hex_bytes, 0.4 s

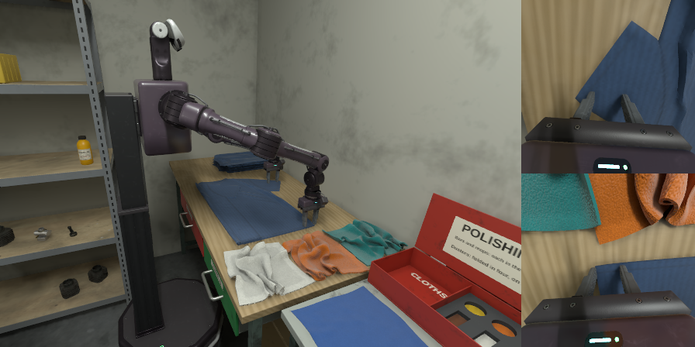R 233 602 1041, 0 100 0, -90 0 -44, 42. L 91 602 1529, 0 100 0, -90 0 -45, 49. Base. Camera 1441, 1 34 94, 100 -3 0

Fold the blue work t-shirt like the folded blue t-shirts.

7FF8147EE8008008009D98008008008008008008EC800800800
